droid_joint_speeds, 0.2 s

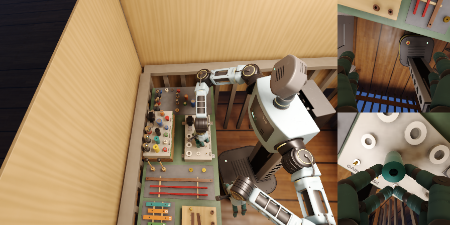R joints 60 36 -81 113 -116 91 -39, 385 -87 927, 0 0 -100, 40 -92 0, 26, tips 19 -21 131, 19 21 131, -19 7 126, -19 -8 127. L joints 103 85 -88 133 -79 100 -41, 340 301 1120, 0 0 -100, 0 -100 0, 112, tips 19 66 131, 19 -66 131, -19 -66 131, -19 66 131. Torso joints 782. Base. Camera 537 432 2176, 0 -53 -85, -97 19 -12

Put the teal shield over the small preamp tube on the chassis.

[0.00, 0.00, 0.00, -0.01, 0.00, -0.01, -0.01, 0.91, 0.000, 0.051, -0.028, 0.000, -0.064, -0.045, 0.000, -0.065, -0.037, 0.000, 0.064, -0.037, 0.00, 0.00, 0.00, 0.00, 0.00, 0.00, 0.00, 0.00, 0.000, 0.000, 0.000, 0.000, 0.000, 0.000, 0.000, 0.000, 0.000, 0.000, 0.000, 0.000, 0.000, 0.000, 0.000, 0.00]
